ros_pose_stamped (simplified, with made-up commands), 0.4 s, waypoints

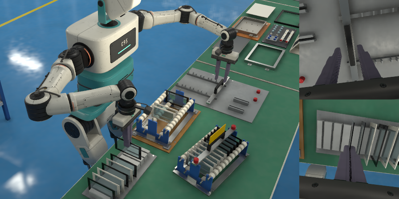R 364 -307 135, 0 0 -100, 0 -100 0, 1. L 487 414 90, 0 0 -100, -100 0 0, 37. Base. Camera 937 -1163 1116, -39 70 -60, 86 51 3
right_pose: {position: {x: 0.3638, y: -0.3067, z: 0.1349}, orientation: {x: -1.000, y: 0.000, z: -0.001, w: 0.001}}
right_gripper: {position: 0.0010}
left_pose: {position: {x: 0.4874, y: 0.4144, z: 0.0897}, orientation: {x: -0.707, y: 0.707, z: 0.000, w: 0.001}}
left_gripper: {position: 0.0372}
base: {forward: 0.0000, left: 0.0000, turn_left: 0.000}

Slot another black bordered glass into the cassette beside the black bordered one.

right_pose: {position: {x: 0.3636, y: -0.2426, z: 0.2071}, orientation: {x: -1.000, y: 0.000, z: 0.000, w: 0.000}}
right_gripper: {position: 0.0000}
left_pose: {position: {x: 0.4875, y: 0.4147, z: 0.0893}, orientation: {x: -0.707, y: 0.707, z: 0.000, w: 0.000}}
base: {forward: -0.0001, left: 0.0000, turn_left: 0.000}
